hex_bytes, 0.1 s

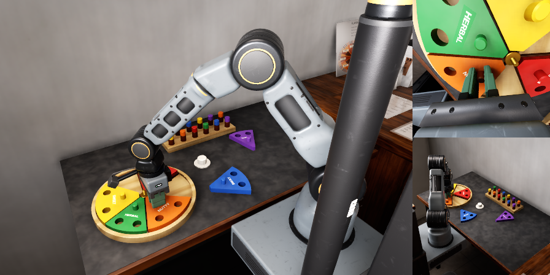R -157 577 604, 2 100 -1, -47 2 88, 15. Base. Camera 621, -2 53 85, 100 3 0

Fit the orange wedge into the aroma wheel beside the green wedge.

800802808800800800AEB800800800
